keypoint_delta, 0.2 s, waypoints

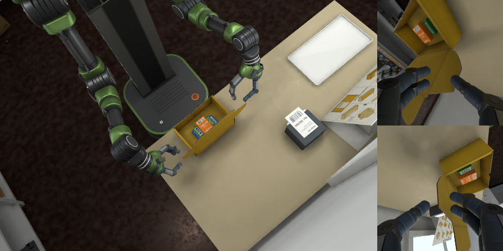R -235 1320 302, 56 77 30, -30 -15 94, 32, tips 0 -25 146, 12 24 147, -12 24 147. L 17 1328 549, -40 65 -65, 89 44 -11, 32, tips 0 25 146, 12 -24 147, -12 -24 147. Base. Camera 2334, -13 94 31, 99 14 0

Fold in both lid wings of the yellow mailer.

R500500500502501495499500504t500500500i500501500m500500500 L522484484506512511496532540t500500500i500500500m500500500 B500500500
